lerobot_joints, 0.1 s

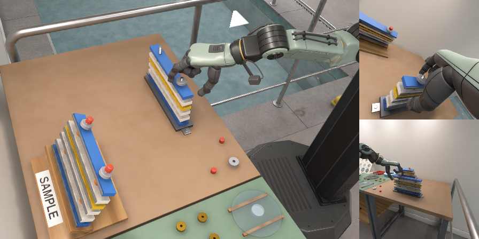R joints -9 -2 108 -30 -58 35, 626 8 147, 32 -12 -94, 88 -34 34, 50, tips 19 9 149, 20 104 150, 8 52 89, -14 49 79. Torso joints 772. Base. Camera 852 691 812, -20 -63 -75, -97 20 9
{"j1.pos": -9.5, "j2.pos": -1.7, "j3.pos": 108.4, "j4.pos": -30.3, "j5.pos": -57.9, "j6.pos": 35.3, "grip.pos": 44, "thumb_x.pos": 19.3, "thumb_y.pos": 8.7, "thumb_z.pos": 148.5, "index_x.pos": 19.6, "index_y.pos": 103.9, "index_z.pos": 149.9, "middle_x.pos": 8.1, "middle_y.pos": 52.3, "middle_z.pos": 89.1, "ring_x.pos": -13.8, "ring_y.pos": 48.8, "ring_z.pos": 79.1, "t1.pos": 772.4, "forward.pos": 0.0, "left.pos": 0.0, "turn_left.pos": 0.0}

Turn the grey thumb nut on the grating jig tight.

{"j1.pos": -10.1, "j2.pos": -3.1, "j3.pos": 109.9, "j4.pos": -30.7, "j5.pos": -58.3, "j6.pos": 35.8, "grip.pos": 44, "thumb_x.pos": 20.1, "thumb_y.pos": 8.2, "thumb_z.pos": 148.5, "index_x.pos": 19.4, "index_y.pos": 103.0, "index_z.pos": 149.7, "middle_x.pos": 8.2, "middle_y.pos": 52.3, "middle_z.pos": 89.2, "ring_x.pos": -13.8, "ring_y.pos": 48.8, "ring_z.pos": 78.5, "t1.pos": 772.4, "forward.pos": 0.0, "left.pos": 0.0, "turn_left.pos": 0.0}
